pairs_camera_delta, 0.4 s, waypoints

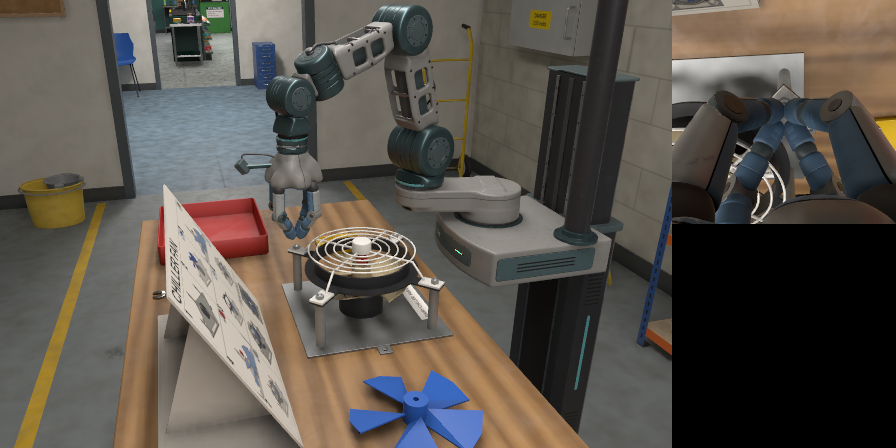R -81 9 1174, 1 93 38, 56 -32 77, 6, tips 0 -13 158, 13 0 158, 0 13 158, -13 0 158. Base. Camera 597, -1 -92 -38

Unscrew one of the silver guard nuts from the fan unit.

position x=+1 y=+22 z=+9 rotation rx=+0.8 ry=+5.9 rz=+2.4 grip=-2 thumb thumb_x=+0 thumb_y=+0 thumb_z=+0 index index_x=-1 index_y=+0 index_z=+0 middle middle_x=+0 middle_y=-1 middle_z=+0 ring ring_x=+1 ring_y=+0 ring_z=+0 | base forward=+0 left=+0 turn_left=+0.0
